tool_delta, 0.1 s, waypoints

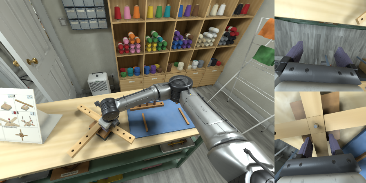R -156 540 323, -21 97 14, 53 0 85, 49. L -504 364 13, -3 96 28, 99 -1 13, 94. Base. Camera 1470, 0 67 74, 100 0 0

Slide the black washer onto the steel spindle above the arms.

R502501495501500500500 L500501500500500501500 B500500500
